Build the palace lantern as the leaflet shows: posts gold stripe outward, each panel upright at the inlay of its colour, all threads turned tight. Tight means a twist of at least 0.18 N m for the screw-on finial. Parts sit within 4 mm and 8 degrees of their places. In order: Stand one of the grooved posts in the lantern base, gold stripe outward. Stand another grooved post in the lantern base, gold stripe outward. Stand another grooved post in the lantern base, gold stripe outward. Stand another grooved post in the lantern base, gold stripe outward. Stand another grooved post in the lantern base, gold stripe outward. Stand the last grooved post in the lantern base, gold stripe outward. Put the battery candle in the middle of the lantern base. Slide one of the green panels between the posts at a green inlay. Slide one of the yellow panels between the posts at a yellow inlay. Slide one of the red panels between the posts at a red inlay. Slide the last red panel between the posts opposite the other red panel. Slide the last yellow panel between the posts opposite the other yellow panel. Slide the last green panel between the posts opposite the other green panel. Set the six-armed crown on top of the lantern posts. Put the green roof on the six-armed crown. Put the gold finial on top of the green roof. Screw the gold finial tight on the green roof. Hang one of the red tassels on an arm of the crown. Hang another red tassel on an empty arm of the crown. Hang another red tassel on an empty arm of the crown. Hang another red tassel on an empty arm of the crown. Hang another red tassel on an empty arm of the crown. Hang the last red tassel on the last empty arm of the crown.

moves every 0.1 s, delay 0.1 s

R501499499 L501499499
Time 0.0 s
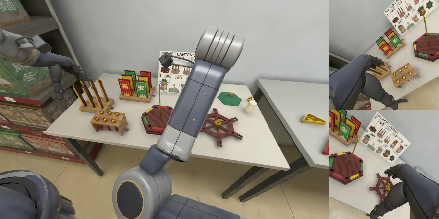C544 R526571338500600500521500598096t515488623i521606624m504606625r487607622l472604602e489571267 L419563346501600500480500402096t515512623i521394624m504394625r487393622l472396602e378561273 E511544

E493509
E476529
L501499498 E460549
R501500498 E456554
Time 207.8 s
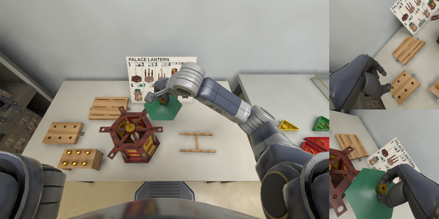C557 R493606329500600500451500587022t516528624i524564626m506565625r490542556l478542551e571594303 L359601312500600500473500404011t515472625i515434626m506457574r490460566l479461560e382591232 E500557

R462475474e454478522
R461475474e452477518
R460479473e451476513
R461485473e458470511
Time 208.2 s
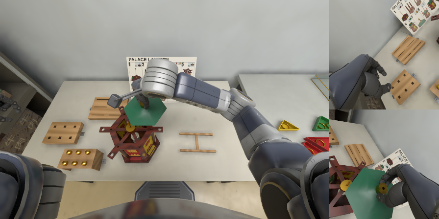C557 R475595318500600500451500587022t516528624i524564626m506565625r490542556l478542551e551584312 L359601312500600500473500404011t515472625i515434626m506457574r490460566l479461560e382591232 E500557

R468501478e471482505
R478516484e480500497
R490519491e493508496
R498515497
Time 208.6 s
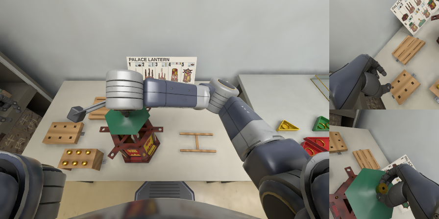C557 R462598310501600500451500587022t516528624i524564626m506565625r490542556l478542551e542581313 L360601312500600500473500404011t515472625i515434626m506457574r490460566l479461560e383591232 E500557

R502508499
hold
hold
hold
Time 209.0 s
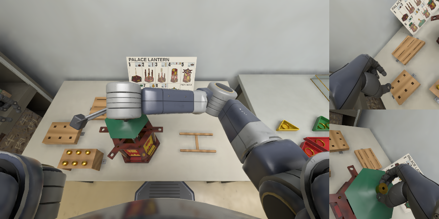C557 R462601310500600500451500587022t516528624i524564626m506565625r490542556l478542551e542582312 L360601312500600500473500404011t515472625i515434626m506457574r490460566l479461560e382591232 E500557

hold
R501499499500501500500
R502499499
hold
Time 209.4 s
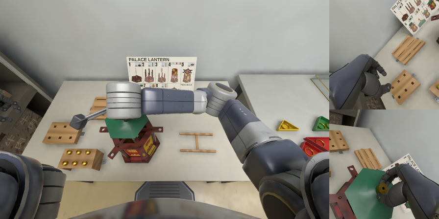C557 R462601310500600500451500587022t516528624i524564626m506565625r490542556l478542551e542582312 L360601312500600500473500404011t515472625i515434626m506457574r490460566l479461560e382591232 E500557

hold
hold
R502500498500498500500
R502502497
R502502498t500515496r500501500
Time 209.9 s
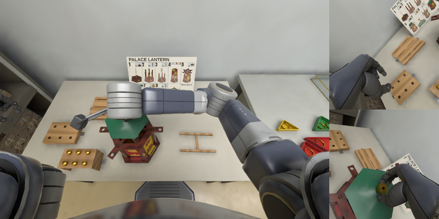C557 R462602310500600500450501586022t516528624i524564626m506565625r490542556l478542551e543583312 L360601312500600500473500404011t515472625i515434626m506457574r490460566l479461560e382591232 E500557

R501502499501499500500
R501503499
R502505498
R502508498
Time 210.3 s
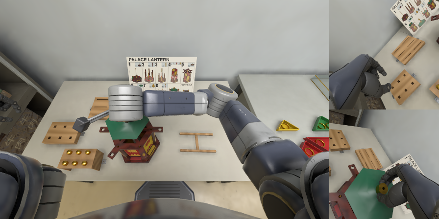C557 R462603310500600500449500586022t515528624i524564626m506565625r490543556l478542551e544584311 L360601312500600500473500404011t515472625i515434626m506457574r490460566l479461560e382591232 E500557

R501511499
R501515499
R501519499
R501519499
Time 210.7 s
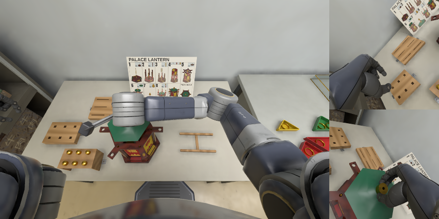C557 R462610310500600500449500586022t515528624i524564626m506565625r490543556l478542551e546588310 L360601312500600500473500404011t515472625i515434626m506457574r490460566l479461560e382591232 E500557

R501518499
R501514499e505505498
R501509498
R501503499
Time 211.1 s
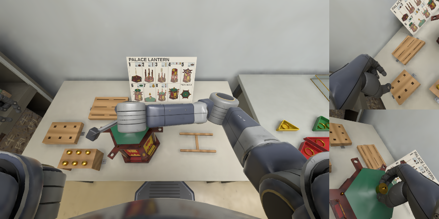C557 R462617310500600500449500586021t515528624i524564626m506565625r490543556l478542551e548591308 L360601312500600500473500404011t515472625i515434626m506457574r490460566l479461560e382591232 E500557

R501500499
hold
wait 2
Rt501511497i499494498m500494498
Rt500504499i500498499m500498499
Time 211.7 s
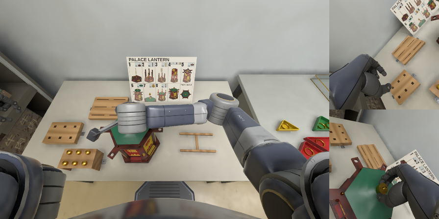C557 R462617310500600500449500586023t515527624i524564625m506565625r490543556l478542551e548591308 L360601312500600500473500404011t515472625i515434626m506457574r490460566l479461560e382591232 E500557

R501500499t500499500i500501500m500501500
Rt500498500i500502500m500502500
Rt500497500i500504500m500504500
Rt500496500i500505500m500504500
Rt500492500i500510500m500508500r500498503l500500503
Rt500494500m500507500r500497504l500499503
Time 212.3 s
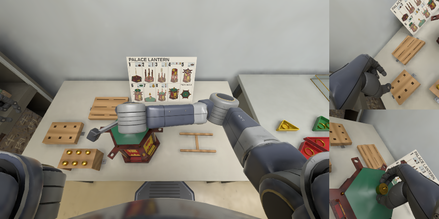C557 R462617310500600500449500586034t515522625i524570626m506571625r490543557l478541551e548591308 L360601312500600500473500404011t515472625i515434626m506457574r490460566l479461560e382591232 E500557

Rr500498507l501498506
Rt500499500l500499504
R502497499i499500500r500500504l500500503
R503487499r500500502l500500502
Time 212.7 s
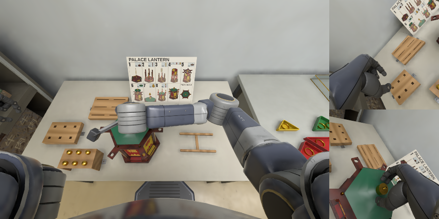C557 R462617310500600500449500586043t515518624i524576625m506576625r490540564l478540557e548591308 L360601312500600500473500404011t515472625i515434626m506457574r490460566l479461560e382591232 E500557

R506479501500501500500r500500502
R522486509500502500500r500500502
R540499518500503500500l500500501e540505498
R548508522500505501500e550509492
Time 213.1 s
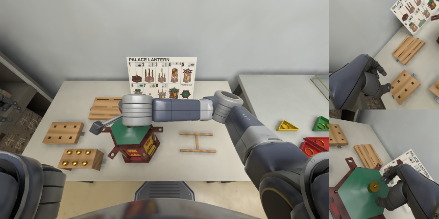C557 R472612314500600500452500588043t515518624i523576625m506576625r490540566l478540558e556590309 L360602312500600500473500404011t515472625i515434626m506457574r490460566l479461560e383591232 E500557

R549513522500506501500e548512485
R548515521500506500500l501499501e547512481
R546515521500505499500
R546514521500504499500
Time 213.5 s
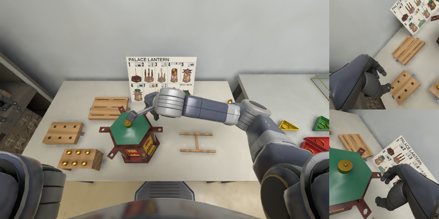C557 R492618324500600500459500591043t515518624i523576625m506576625r490540566l479539560e577595300 L359601312500600500473500404011t515472625i515434626m506457574r490460566l479461560e382591232 E500557

R546514521500504500500
R547515521500505500500e538506469
R548515522500505500500e534503469
R547515522500505500500e530502469
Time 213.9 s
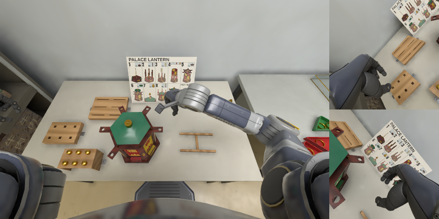C557 R513625334500600500466500594043t515518624i523576625m506576625r490540566l479539560e594599286 L359601312500600500473500404011t515472625i515434626m506457574r490460566l479461560e382591232 E500557

R547515521500505500500e525502470
R547515521500505500500e521501471
R547515521500504500500e518500474
R547515522501504500500e515498478
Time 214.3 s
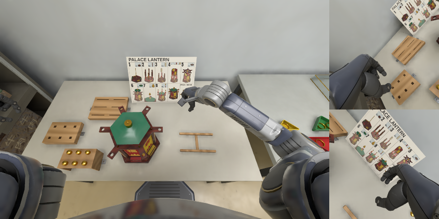C557 R534632343500600499472501596043t515518624i523576625m506576625r490540566l479539560e604599273 L359601312500600500473500404011t515472625i515434626m506457574r490460566l479461560e382591232 E500557

R547515522501505500500
R547514521500505500500
R547514521500505500500
R547515522501505500500e507495492
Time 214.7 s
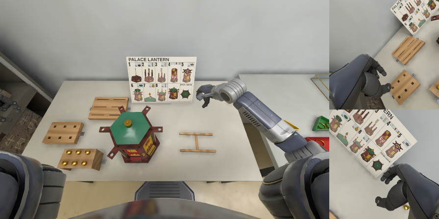C557 R554639353500600500480500598043t515518625i523576625m506576625r490540566l479539560e608598265 L359601312500600500473500404011t515472625i515434626m506457574r490460566l479461560e382591232 E500557

R547515522501505500500
R547515521500504499500
R547515521500504500500
R546514521501505500500
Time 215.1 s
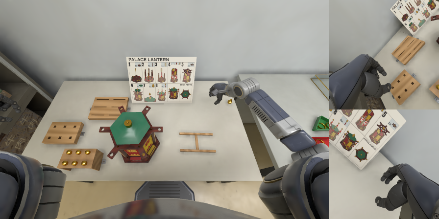C557 R578647364500600499487500599043t515518624i523575625m506576625r490540566l479539560e609596265 L359601312500600500473500404011t515472625i515434626m506457574r490460566l479461560e382591232 E500557

R546514521501505500500e501494508
R547515521500505500500e500492512
R547515521500505499500e497494516
R546516521501506499500e494496518
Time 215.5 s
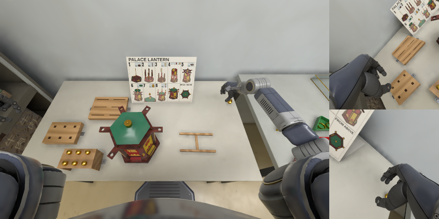C557 R596653372500600499494501600043t515518625i523575625m506576625r490540566l479539560e609594270 L359601312500600500473500404011t515472625i515434626m506457574r490460566l479461560e382591232 E500557

R544517521501507500500e491497521
R539521518501505500500e487498524
R531524514
R518521507500501499500
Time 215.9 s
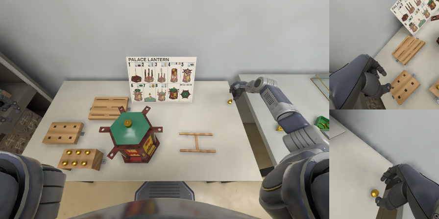C557 R613662380499600500501500600043t515518625i523575625m506576625r490540566l479539560e604593280 L359601312500600500473500404011t515472625i515434626m506457574r490460566l479461560e382591232 E500557

R505516501
R500508499
R499502499
hold
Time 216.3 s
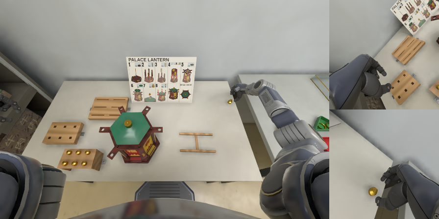C557 R615666381500600500501500600043t515518625i523575625m506576625r490540566l479539560e601594282 L359601312500600500473500404011t515472625i515434626m506457574r490460566l479461560e382591232 E500557

hold
hold
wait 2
R499499499
hold
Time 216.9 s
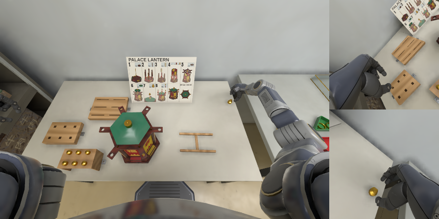C557 R615666381500600500501500600043t515518625i523575625m506576625r490540566l479539560e601594282 L359601312500600500473500404011t515472625i515434626m506457574r490460566l479461560e382591232 E500557

hold
hold
R500510499t500503500i500499500m500499500
R500521500t501508499i500496499m500497499r500500498l500500499
R500525500t500502500i500499500m500499500r500500499l500501500
